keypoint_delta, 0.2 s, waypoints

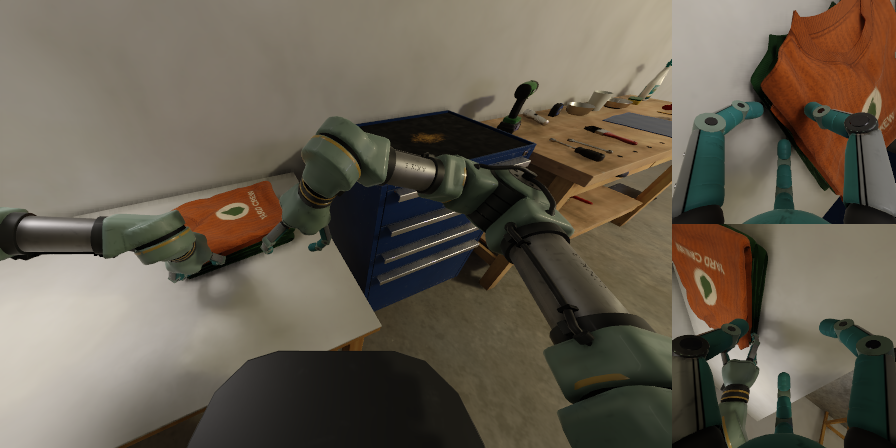R -96 344 342, -42 88 24, 23 36 -90, 89, tips 0 -53 147, 45 26 146, -46 26 147. L -347 459 369, -28 84 47, -43 -55 72, 55, tips 0 35 147, 31 -18 147, -31 -18 147. Base. Head 0 42. Camera 1324, 0 67 74, 100 0 0

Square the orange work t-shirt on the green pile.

R500500500499498504501502496i500500500m500500500 L506499493t500500500i500500500m500500500 B500500500
